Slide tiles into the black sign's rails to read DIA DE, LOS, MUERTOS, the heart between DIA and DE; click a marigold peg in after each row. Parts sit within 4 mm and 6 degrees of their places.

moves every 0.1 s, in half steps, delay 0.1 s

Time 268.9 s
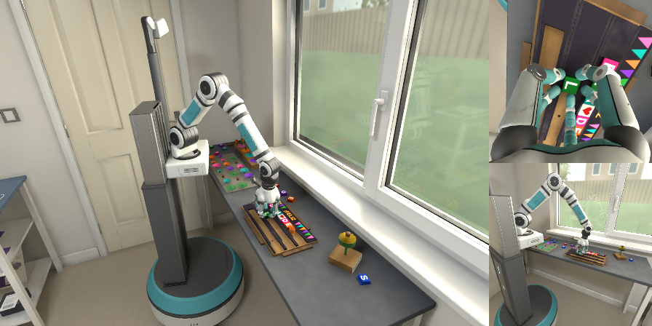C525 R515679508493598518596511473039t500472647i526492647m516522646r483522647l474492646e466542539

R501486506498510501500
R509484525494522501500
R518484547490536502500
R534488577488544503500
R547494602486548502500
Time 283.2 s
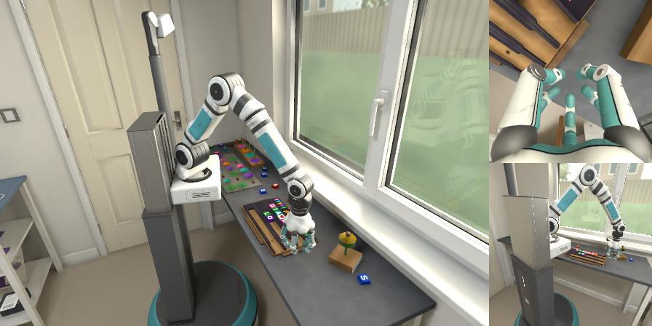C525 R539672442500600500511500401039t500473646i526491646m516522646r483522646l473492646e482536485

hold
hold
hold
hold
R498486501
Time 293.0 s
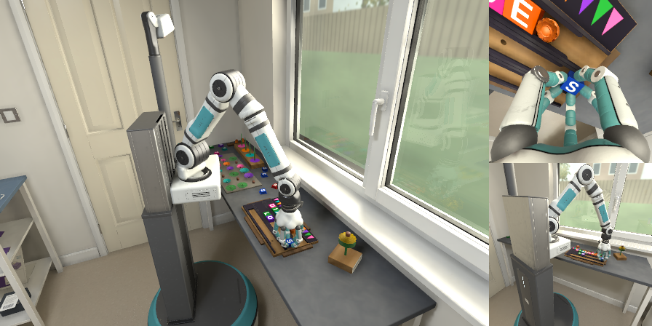C525 R533681458501600498500498400028t500478646i523492647m514519646r488517645l479492646e483534490

R497500499
Ri488504494m496490495r502499500
Rt500504498i491503495m497492496l506501497
R498500501t500501499i497501499m499497499r501500500l502500499
R497498503t500499500i501500500m501500500r500501500l499500500
Rm500501500
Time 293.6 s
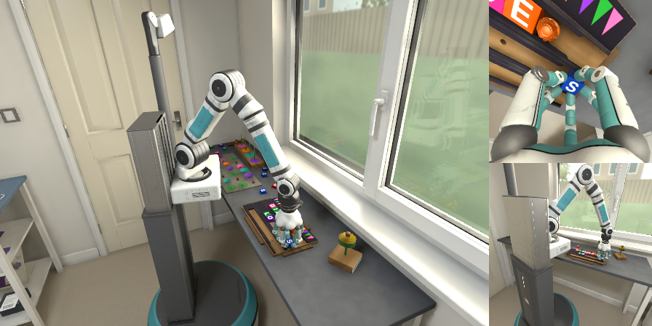C525 R533681458501600498500498400029t500478646i523492646m514520646r488517646l479492646e483534490

Rt500499500m501501500r499501500l499499500
R498498501502500499500t500499500i501499500r499502500l498499500
R497498503t500498500i502499500m501501500r499502500l498499500
R493496514508500503500i502499500
R487494530516500506500t500498500r499502500l498500500
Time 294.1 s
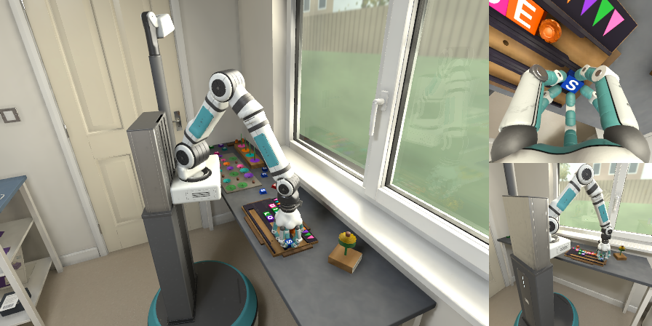C525 R533681459502600499500499400033t500476646i524492647m515521646r487519646l477492646e482534490

R478494551521500508500i501500500r498502500l498500500
R472492571524500509500r498502501
R469494583518500507500t500499501
R469496583511500504500r499501501
R469498579l499500500
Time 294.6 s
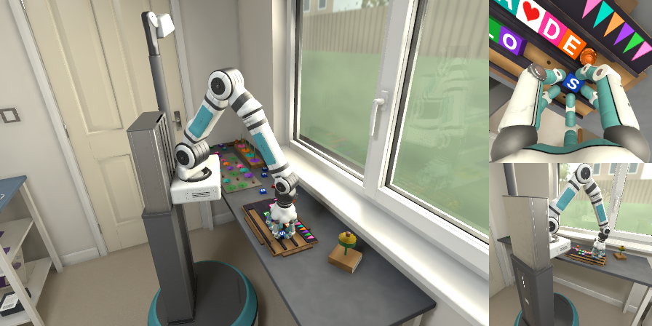C525 R527679475495599516499516401037t500473646i526491647m516522647r485521646l475491646e481532493

R472498571
R479498553
R488498532
R492498517
R495498509
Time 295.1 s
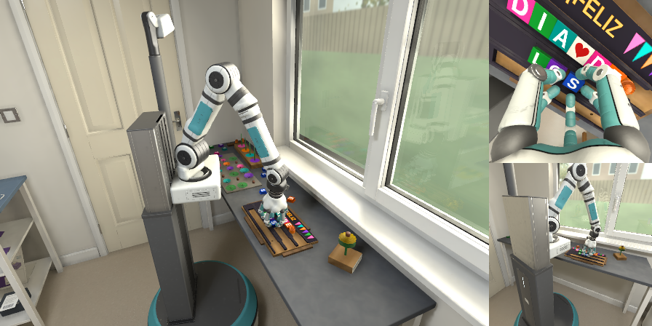C525 R521679492494598517499517401038t500473647i526491647m516522647r484522647l474491646e479529501

hold
Rm501500500
hold
hold
R499486498499492498500
R498474501496482495500
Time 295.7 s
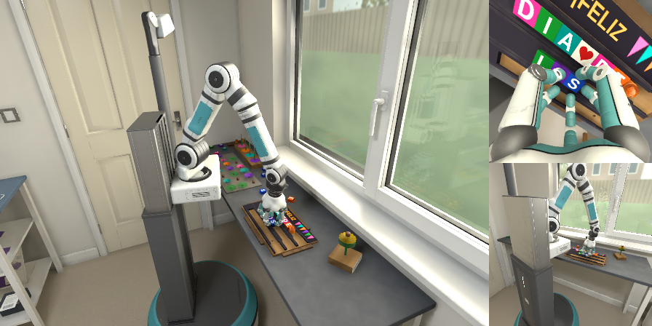C525 R520679493494598517499517402039t500473647i526491647m516522647r484522647l474491646e478529501

R496466502487462490500
R496464502481442486500
R499476503482442488500
R499492503485452491500
R500500500491472495500
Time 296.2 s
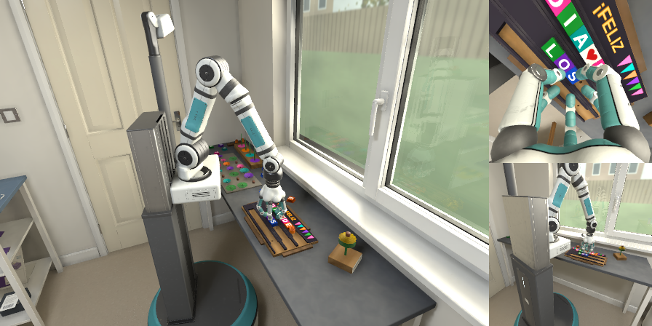C525 R520672493498600504538504408039t500473647i526491647m517522647r484522647l474491646e469523508

R499500498497490499500
R499498498500498500500
R499498498
hold
hold
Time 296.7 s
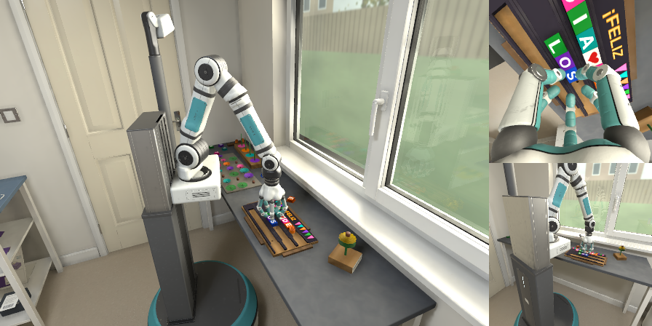C525 R520672493500600500550500413039t500473647i526491647m517522647r484522647l474491646e468523509

B499502500
B498508500
B496518500
B493527500
B490535500
B489541500
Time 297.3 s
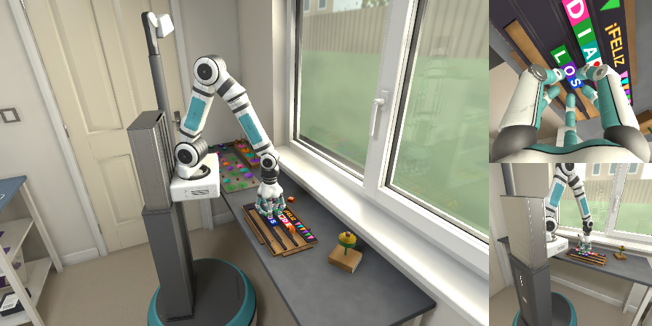C525 R518672499500600500550500413039t500473647i526491647m517522647r484522647l474491646e466523515

B488547500
B486551500
B485554500
B485555500
B486554500
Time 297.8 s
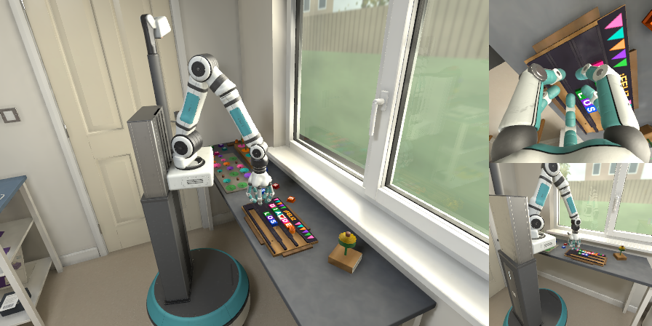C525 R508672525500600500550500413039t500473647i526491647m517522647r484522647l474491646e456523541

B486552500
B487549500
B488544500
B490538500
B492531500
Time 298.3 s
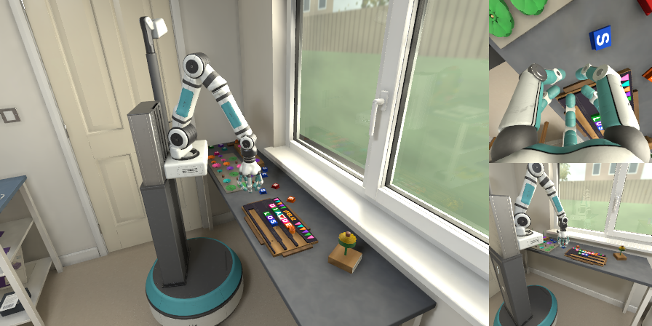C525 R498672553500600500550500413039t500473647i526491647m517522647r484522647l474491646e446523568

B494522500
B496513500
hold
hold
hold
